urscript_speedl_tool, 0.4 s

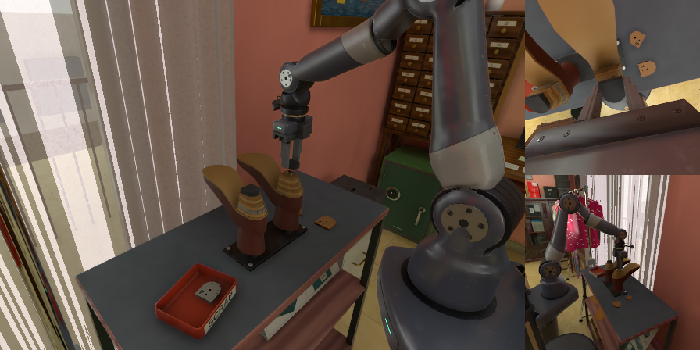R 86 340 757, 0 100 0, 69 0 72, 36. Camera 570, 1 45 89, 100 -3 0

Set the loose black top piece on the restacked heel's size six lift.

speedl(in_tool([0.002, -0.017, 0.017, 0.00, 0.00, 0.00]), a=5)
rq_move(254)
